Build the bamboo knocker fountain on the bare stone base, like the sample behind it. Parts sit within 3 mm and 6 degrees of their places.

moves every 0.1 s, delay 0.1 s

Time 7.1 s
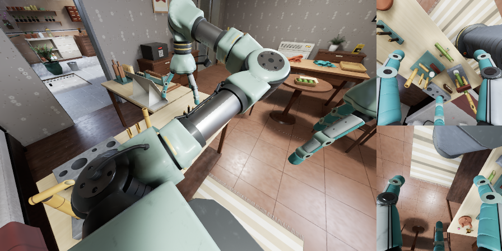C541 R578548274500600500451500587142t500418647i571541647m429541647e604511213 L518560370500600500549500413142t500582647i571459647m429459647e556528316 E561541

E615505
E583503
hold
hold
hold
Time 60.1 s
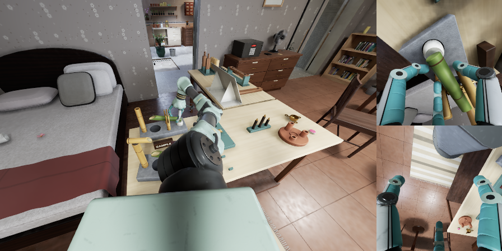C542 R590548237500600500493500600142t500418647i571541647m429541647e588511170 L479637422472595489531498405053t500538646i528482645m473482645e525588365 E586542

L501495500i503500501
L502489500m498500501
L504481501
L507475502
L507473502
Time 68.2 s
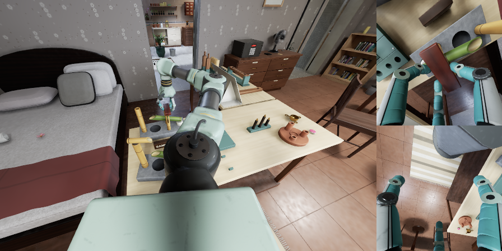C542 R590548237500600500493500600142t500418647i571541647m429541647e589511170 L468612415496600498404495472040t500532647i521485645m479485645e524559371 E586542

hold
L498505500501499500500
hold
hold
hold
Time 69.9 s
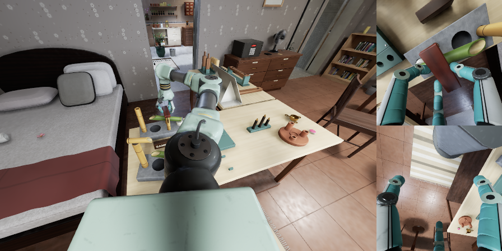C542 R590548237500600500493500600142t500418647i571541647m429541647e588511170 L467618416496600498405496469040t500532647i520485645m479485645e522560372 E586542

L499508499
L499508499
L499507498
L499505498
hold
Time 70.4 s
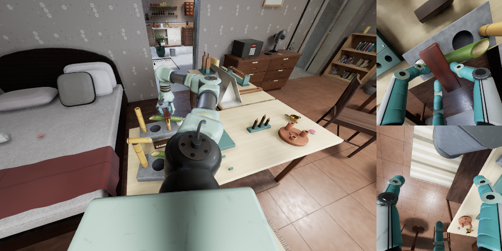C542 R590548237500600500493500600142t500418647i571541647m429541647e588511170 L467621416496600498405496469039t500532647i520485645m479485645e522561372 E586542

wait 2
Li498506498m504505498
hold
Lt500495499i499503499m502503499
L499501499t500501500i500500501m499500500
Lt500502500i501499500m498500500
Lt500503500i502499500m497499500
Lt500503500i504498500m496498500
L499500499t500507500i510496501m489495501
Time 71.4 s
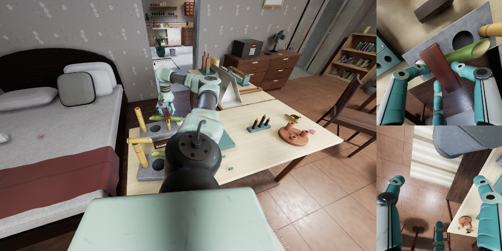C542 R590548237500600500493500600142t500418647i571541647m429541647e588511170 L467621416496600498405496469045t500536647i522483645m478484645e522561372 E586542

Lt500505499i511496501m489496501
Lt500502499i509498501
Li506499501m495499501
L500498499
L500495499t500500501
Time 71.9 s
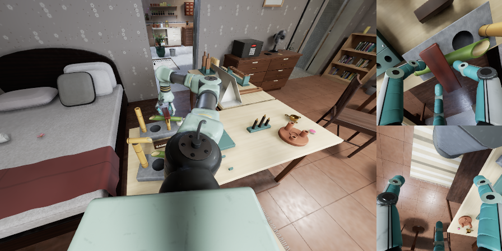C542 R590548237500600500493500600142t500418647i571541647m429541647e588511170 L467620416496600498405496469063t500540646i533480646m466480646e522561372 E586542

L500492499m499500500
L499490499
L499489499
L499489499
hold
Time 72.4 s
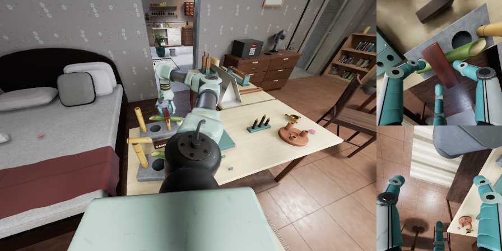C542 R590548237500600500493500600142t500418647i571541647m429541647e588511170 L467616416496600498405496469063t500540647i534480646m466480646e523560372 E586542

L499496499
L499499499
hold
hold
L505493498500496500500t500497499i498502500m503502500
L514487496500491500500t500493499i493504499m507505499
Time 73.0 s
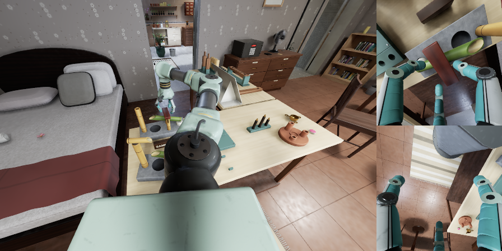C542 R590548237500600500493500600142t500418647i571541647m429541647e589511170 L468615416496600498405496469063t500540647i534480646m466480646e523559372 E586542

L531487493501483499500t500497500i498502500m502502500
L547492489501476499500t500501500i501499500m499499500
L561500486501469499500
L568506484500464499500
L569512484500461499500
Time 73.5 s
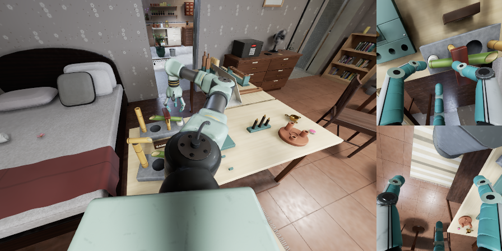C542 R590548237500600500493500600142t500418647i571541647m429541647e588511170 L489613412498600498424497435060t500538646i533481646m467481646e538562366 E586542

L568516484500459499500
L566519484501459499500
L565521484501459499500
L565522484501459499500
L565524484501459499500
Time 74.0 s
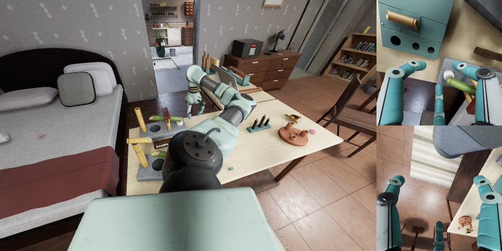C542 R590548237500600500493500600142t500418647i571541647m429541647e588511170 L513619407499600498466498406060t500538646i533481646m467481646e556575354 E586542

L566528484501459499500
L566532484501460499500e522541461
L560537485501463500500e517537464
L550539487501468500500e511533468
L533536491501477500500
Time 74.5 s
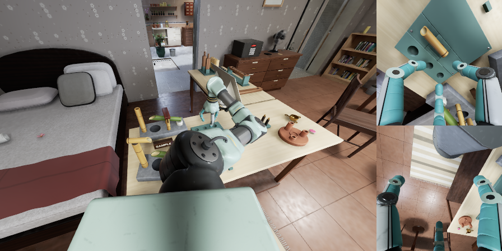C542 R590548237500600500493500600142t500418647i571541647m429541647e588511170 L538632401500600500518500402060t500538646i533481646m467481646e564592339 E586542

L518530494500485499500
L507520497
hold
hold
L499501499
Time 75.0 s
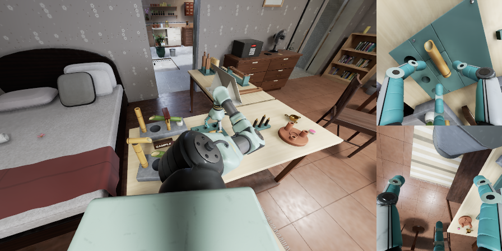C542 R590548238500600500493500600142t500418647i571541647m429541647e588511170 L543640400500600500530500405060t500538646i533481646m467481646e562599335 E586542

hold
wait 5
L499499500
hold
hold
hold
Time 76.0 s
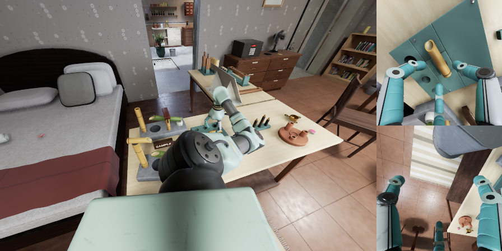C542 R590548238500600500493500600142t500418647i571541647m429541647e588511170 L543640400500600500530500405060t500538646i533481646m467481646e562599335 E586542

L499510499501500500500t500496500i497502500m503502500
L500519499t500489500i491506500m510506500
L500525499501500501500t500489500i491506500
L499524499t500489500i491506500m510506500
L499517499t500488500i490506500m510506500
Lt500495500i495502500m504503500
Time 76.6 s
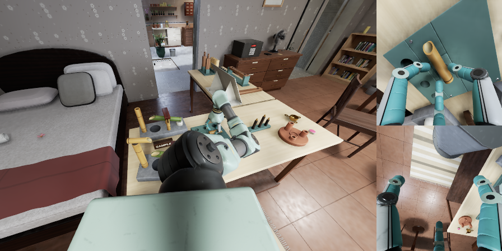C542 R590548238500600500493500600142t500418647i571541647m429541647e588511170 L543648400499600501531501405033t500524647i522488646m479487647e558606333 E586542

Lt500498498i497502498m503502498
Lt500494496i495504496m506505496
Lt500492496i493506496m508506495
Lm507505497
Lt500491497m505505498
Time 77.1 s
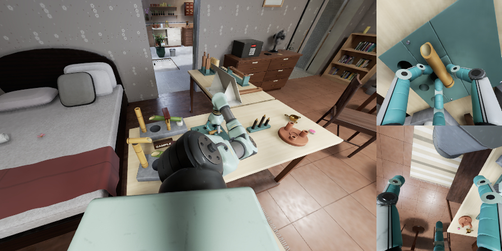C542 R590548238500600500493500600142t500418647i571541647m429541647e588511170 L543648400499600501531501405026t500524646i516488644m484489644e558607333 E586542

Lt500492497i495505498m505505498
L499497499
L499490499
L499481499
L499473499
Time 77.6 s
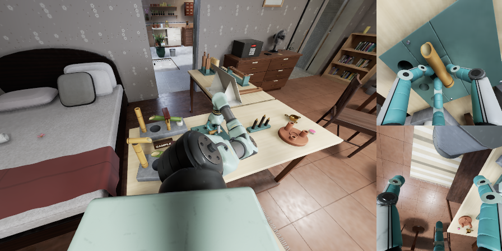C542 R590548238500600500493500600142t500418647i571541647m429541647e588511170 L543646400499600501530501405024t500524646i515489644m486489644e559605333 E586542

L493465499
L483456500
L466450501499500499500
L449449501
L435452501
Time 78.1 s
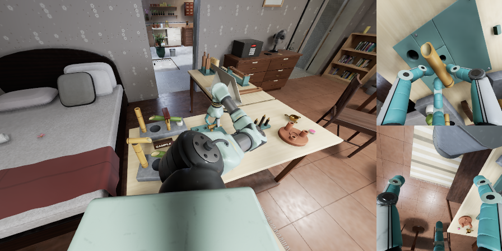C542 R590548237500600500493500600142t500418647i571541647m429541647e588511170 L535629401500600501530501405024t500524646i514489644m486489644e564589340 E586542

L427456501498500500500
L423460502
L422463502498500500500
L420465502
L419467501499500500500
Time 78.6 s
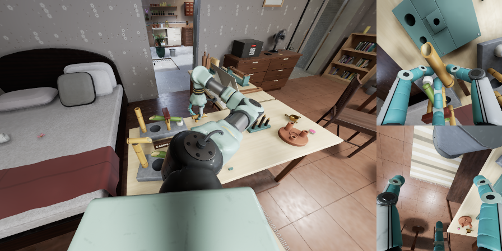C542 R590548237500600500493500600142t500418647i571541647m429541647e588511170 L509614402501600499530499405024t500524646i514489644m486489644e554570356 E586542

L418469501499500500500
L418470501499500500500
L418471502499500500500
L417472502499500500500
L417474502499500500500
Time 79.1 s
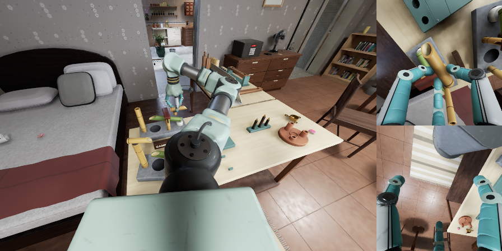C542 R590548237500600500493500600142t500418647i571541647m429541647e588511170 L476601403501600497530497405024t500524646i514489644m486489644e530557370 E586542

L416475502499500500500
L417477502499500500500
L417479501
L424484501499500500500
L435489500
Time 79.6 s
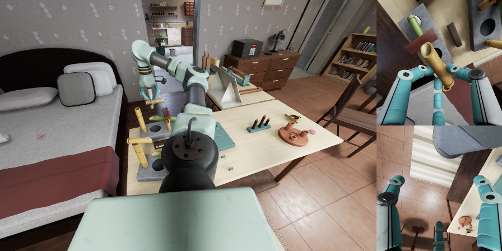C542 R590548237500600500493500600142t500418647i571541647m429541647e589511170 L441590405501600495530495405024t500524646i514489644m486489644e497553374 E586542

L452498500
L470506499
L485510499
hold
L497505499
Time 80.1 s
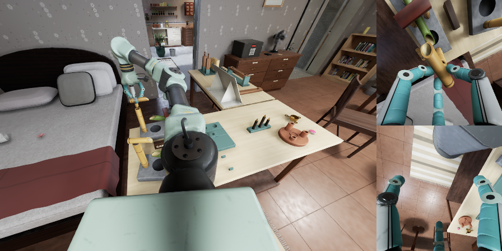C542 R591548237500600500493500600142t500418647i571541647m429541647e589511170 L428591405502600494530494405024t500524646i514489644m486489644e484553373 E586542

hold
hold
L499501499
hold
hold
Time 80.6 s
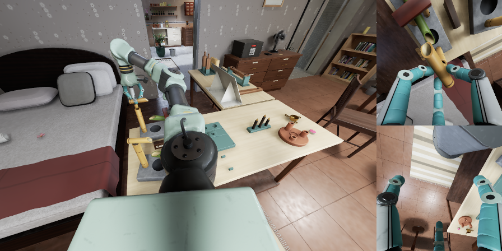C542 R591548237500600500493500600142t500418647i571541647m429541647e589511170 L428591405501600495530494405024t500524646i514489644m486489644e484554373 E586542

hold
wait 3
L499501498
L499502498
hold
L499502498500500499500
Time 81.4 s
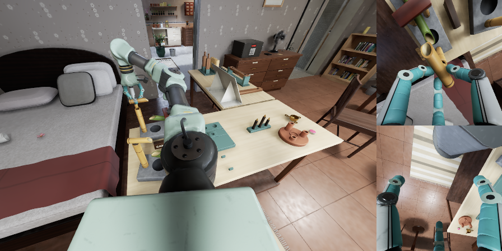C542 R591548237500600500493500600142t500418647i571541647m429541647e589511170 L428592405501600495530495405024t500524646i514489644m486489644e484554373 E586542

hold
hold
hold
hold
L500501499502500501500
L500502498503500501500
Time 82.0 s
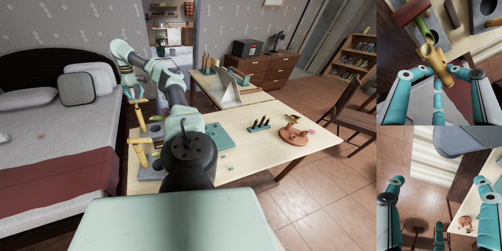C542 R591548237500600500493500600142t500418647i571541647m429541647e589511170 L428592405502600495530494405024t500524646i514489644m486489644e484554373 E586542

L500503498505500501500
L500503498505500501500
L500503499505500501500
L499503499505499502500
L499503498505499502500
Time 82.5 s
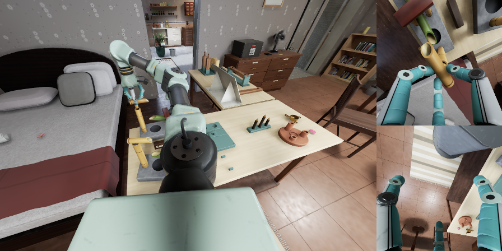C542 R591548237500600500493500600142t500418647i571541647m429541647e589511170 L428593405500600501531501405024t500524646i514489644m486489644e487554373 E586542

L499503498
L500504498503500501500
L499506498
L499507499
L499508499
